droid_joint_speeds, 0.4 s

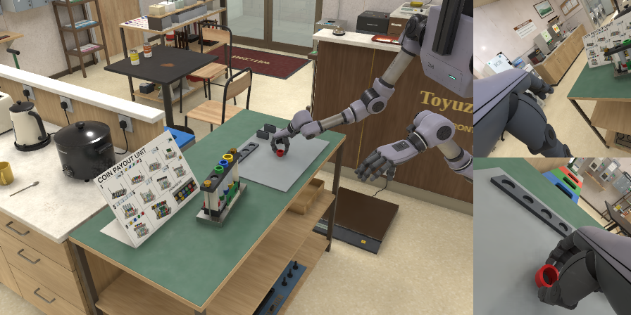R joints 16 10 55 -23 -47 58, 532 -434 33, 0 0 -100, 69 -72 0, 33, tips 15 22 125, 23 70 126, 5 69 126, -11 40 66, -27 38 59. L joints 0 12 138 7 -80 11, 470 293 367, 34 -3 -94, -94 -3 -33, 96, tips 15 12 123, 26 -105 124, 5 -106 125, -16 -106 122, -40 -102 103. Torso joints 669. Base. Camera 1103 1242 1116, -17 -83 -53, -97 22 -3

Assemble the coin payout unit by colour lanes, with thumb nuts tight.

[-0.02, 0.01, 0.08, 0.03, -0.06, -0.03, 0.84, 0.001, 0.024, -0.005, -0.002, -0.010, -0.003, 0.000, -0.010, -0.001, 0.000, 0.000, -0.011, 0.000, 0.000, -0.011, 0.00, 0.00, 0.00, 0.00, 0.00, 0.00, 0.00, 0.000, 0.000, 0.000, 0.000, 0.000, 0.000, 0.000, 0.000, 0.000, 0.000, 0.000, 0.000, 0.000, 0.000, 0.000, 0.000, 0.000, 0.000, 0.000]
